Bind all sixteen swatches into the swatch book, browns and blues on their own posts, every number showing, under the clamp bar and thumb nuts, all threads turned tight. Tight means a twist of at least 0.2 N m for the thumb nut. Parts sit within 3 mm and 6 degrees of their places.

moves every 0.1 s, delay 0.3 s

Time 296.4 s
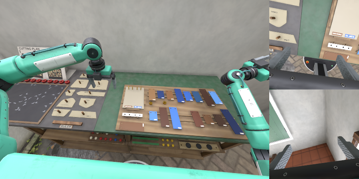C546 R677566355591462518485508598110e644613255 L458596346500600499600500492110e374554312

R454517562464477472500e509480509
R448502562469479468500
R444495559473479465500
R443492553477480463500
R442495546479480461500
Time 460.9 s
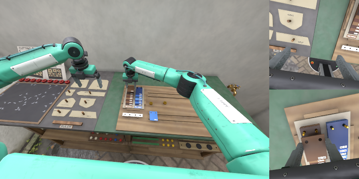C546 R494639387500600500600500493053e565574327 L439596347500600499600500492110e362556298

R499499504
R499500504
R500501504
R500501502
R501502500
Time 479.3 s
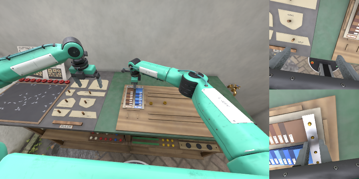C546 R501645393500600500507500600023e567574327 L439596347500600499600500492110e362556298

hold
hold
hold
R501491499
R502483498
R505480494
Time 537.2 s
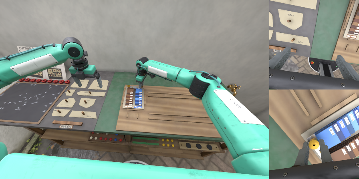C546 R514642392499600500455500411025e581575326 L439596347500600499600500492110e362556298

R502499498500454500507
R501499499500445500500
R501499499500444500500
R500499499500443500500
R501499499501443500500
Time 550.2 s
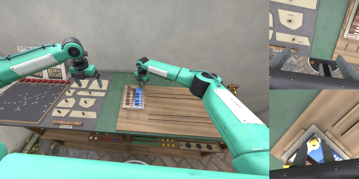C546 R514642392500600500588500453032e580574326 L439596347500600499600500492110e362556298

R501499499500444500500
R501499499500443500500
R500499499500444500500
R500499499500444500500
R501499499500444500500
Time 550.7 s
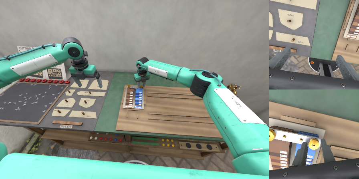C546 R515642392500600500586500552032e580572326 L439596347500600499600500492110e362556298

R501499498500444500500
R501499498500444500500
R501498499500443500500
R501498499500443500500
R501499499500444500500
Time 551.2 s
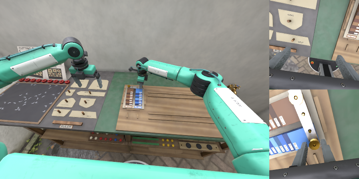C546 R514642392500600500501500600032e580572326 L439596347500600499600500492110e362556298

R501499499500443500500
R501499499499444500500
R501499499499444500500
R501499498500443500500
R501499498500444500500
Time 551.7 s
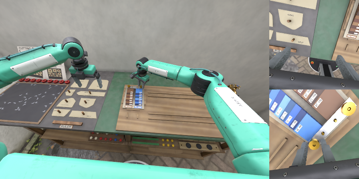C546 R514642392500600500415500552032e580571326 L439596347500600499600500492110e362556298

R501499499500443500500
R501499499500451500480
R501499499500489500500
R501499499500531500500
R501499499500553500500
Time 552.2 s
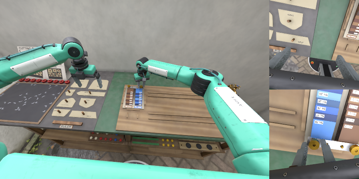C546 R514642392500600500410500457031e580571326 L439596347500600499600500492110e362556298

R501499499500557500500
R501499499500557500500
R501499499501557500500
R501499499501557500500
R501499499500556500500
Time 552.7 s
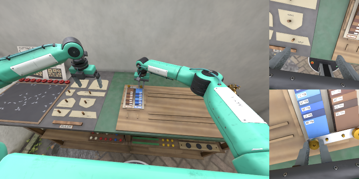C546 R514642392500600500406500535023e580571326 L439596347500600499600500492110e362556298

R501499499500556500500
R501499499500557500500
R501499499500557500500
R501499499500557500500
R501499499500556500500
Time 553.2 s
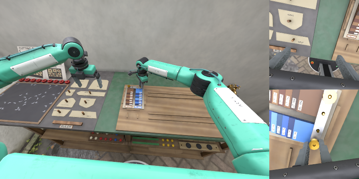C546 R514642392500600500482500598023e580572326 L439596347500600499600500492110e362556298

R501499499501557500500
R501499498501557500500
R501499498500556500500
R501499498500556500500
R501499498500556500500
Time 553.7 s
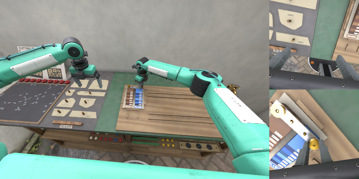C546 R514642392499600500575500566023e581573326 L439596347500600499600500492110e362556298

R501499498500557500500
R501499498500557500500e496499501
R501499498500557500500
R501499498500557500500
R501499498500556500500
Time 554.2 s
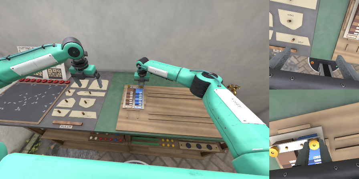C546 R514642392500600500595500470023e580573326 L439596347500600499600500492110e362556298

R501499498500556500500
R501499499500557500500
R501499499500557500500
R501499499500557500500
R501499499500552500500
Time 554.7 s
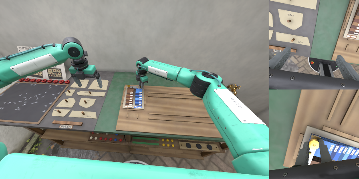C546 R514642392500600500524500403023e580574326 L439596347500600499600500492110e362556298

R501499499500534500500
hold
hold
hold
R501499499500479500510
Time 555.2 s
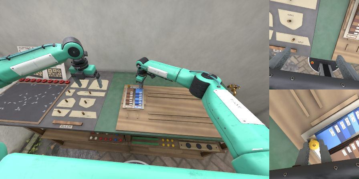C546 R514642392500600500454500411023e580575326 L439596347500600499600500492110e362556298

R501499499500458500509
R501498498500448500500
R500498498500447500500
R501499499500447500500
R501499499500447500500
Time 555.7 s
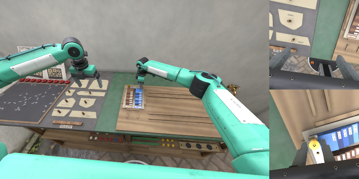C546 R514642392500600500501500400032e580574326 L439596347500600499600500492110e362556298

R501499499500448500500
R501499498500448501500
R501499498500448501500
R501499499500448500500
R501499499501448500500
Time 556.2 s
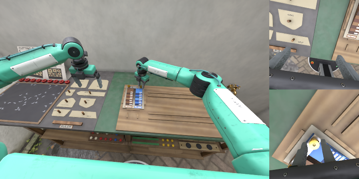C546 R514642392500600500582500443032e580573326 L439596347500600499600500492110e362556298

R500499499500447500500
R501499499500447500500
R501499499500448500500
R501498499500448500500
R501498499500448500500
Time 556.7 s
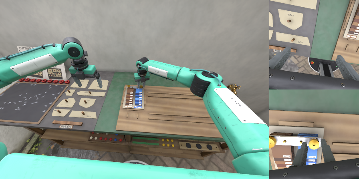C546 R514642392500600500594500535032e580572326 L439596347500600499600500492110e362556298

R501499499500448501500
R501499499500455501480
R501499498500489500500
R501499498500528500500
R501499499500549500500
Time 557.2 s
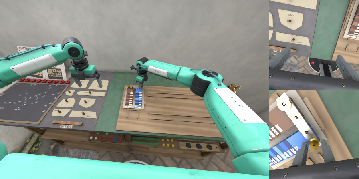C546 R514642392499600500530500595032e580572326 L439596347500600499600500492110e362556298

R500499499500553500500
R501499499500553500500
R501499499500552500500
R501499499501553500500
R501499499501550500500
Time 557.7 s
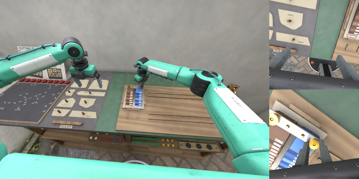C546 R514642392500600500586501551023e580572326 L439596347500600499600500492110e362556298

R501499499500539500500
R501499499500490500500
hold
hold
hold
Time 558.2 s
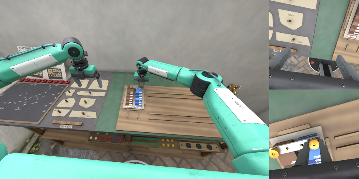C546 R514642392500600500600500495023e580573326 L439596347500600499600500492110e362556298

hold
R501499498500518500500
R501499498500535500500
R501499498500540500500
R501499499500536500500
R501499499500522500500
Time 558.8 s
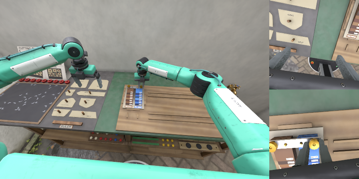C546 R514642392500600500599500489023e581573326 L439596347500600499600500492110e362556298

R501499499500509500500
hold
hold
R501499498500501500510
R501499498500501500508
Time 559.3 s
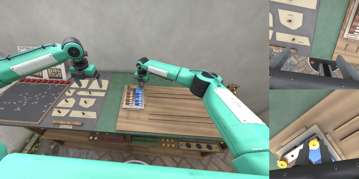C546 R514642392500600500587500451024e580573326 L439596347500600499600500492110e362556298

hold
R501499499
R501497499
R501490499
R501481499501499500500
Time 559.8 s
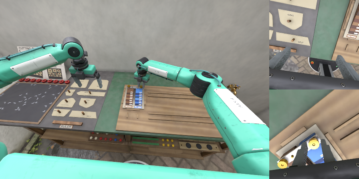C546 R514642392500600500587500450032e580573326 L439596347500600499600500492110e362556298

R502473498501493500500
R503468496500488500540
R508468493500486500540
R512470489500485500540
R518474484500484500540
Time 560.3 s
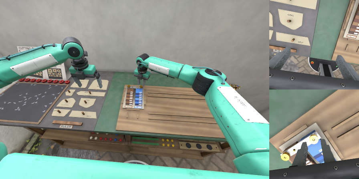C546 R515632391500600500591500458032e583568326 L439596347500600499600500492110e362556298

R520479481499484500540
R519484483499485500525
R515488486500486500500
R509492492500491500500
hold
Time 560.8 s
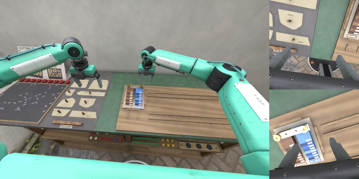C546 R523620384500600500599500485080e595562324 L439596347500600499600500492110e361556298

hold
hold
hold
hold
hold
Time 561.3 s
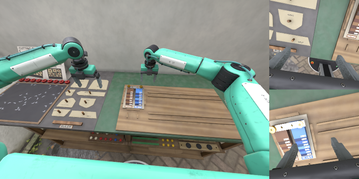C546 R525618383500600500600500493080e598561323 L439596347500600499600500492110e362556298

hold
hold
hold
hold
hold
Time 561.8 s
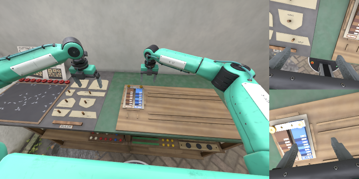C546 R525618383500600500600500493080e598561323 L439596347500600499600500492110e362556298

hold
